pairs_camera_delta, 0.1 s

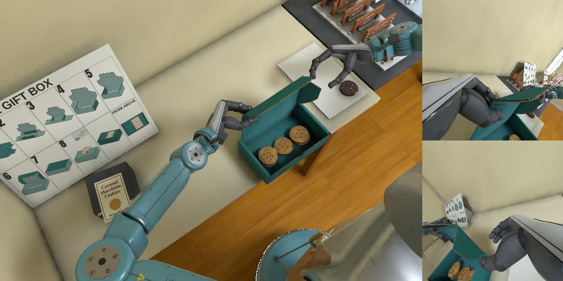R 311 -172 906, -60 80 8, -68 -56 47, 44, tips 15 18 125, 21 77 125, 4 77 126. L 103 -68 839, 91 -7 41, 27 85 -46, 3, tips 15 -29 124, 22 -49 125, 3 -47 124. Base. Camera 900, -6 -41 -91

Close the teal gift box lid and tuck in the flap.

R: position x=-2 y=-5 z=-6 rotation rx=+1.3 ry=-1.4 rz=-1.6 grip=-7 thumb thumb_x=+0 thumb_y=+3 thumb_z=+0 index index_x=+0 index_y=-4 index_z=-1 middle middle_x=+0 middle_y=-3 middle_z=+0 | L: position x=+0 y=+0 z=+0 rotation rx=+0.0 ry=+0.1 rz=+0.0 grip=-3 thumb thumb_x=-1 thumb_y=-16 thumb_z=-5 index index_x=-2 index_y=+9 index_z=-4 middle middle_x=+1 middle_y=+5 middle_z=-2 | base forward=+0 left=+0 turn_left=+0.0
